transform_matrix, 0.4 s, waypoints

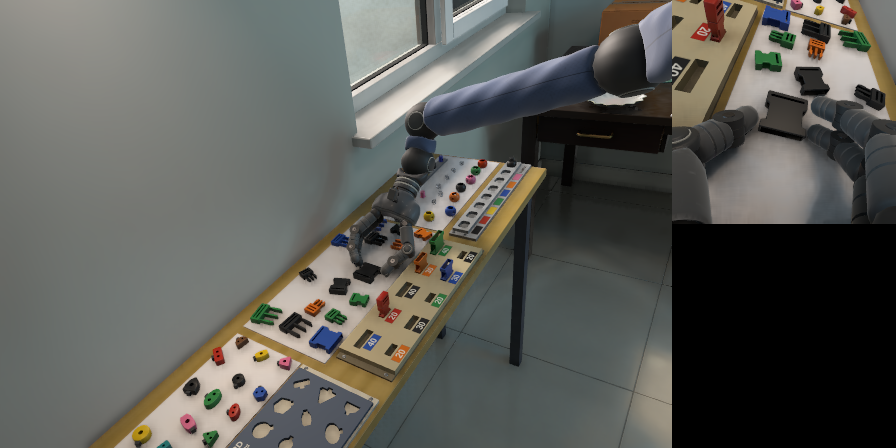R 812 -347 24, 7 84 -54, 99 3 17, 50, tips 0 -37 176, 15 36 178, -15 36 178. Base. Camera 304 387 691, 53 -66 -53, -83 -54 -16
matrix: -0.155 0.986 0.066 0.812 0.546 0.029 0.837 -0.347 0.823 0.166 -0.543 0.024; gripper: 0.050; thumb: 0.000 -0.037 0.176; index: 0.015 0.036 0.178; middle: -0.015 0.036 0.178
base: 0.000 0.000 0.000

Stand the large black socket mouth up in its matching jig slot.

matrix: -0.160 0.985 0.069 0.812 0.548 0.030 0.836 -0.348 0.821 0.172 -0.545 0.023; gripper: 0.041; thumb: 0.000 -0.034 0.178; index: 0.015 0.028 0.178; middle: -0.015 0.034 0.179
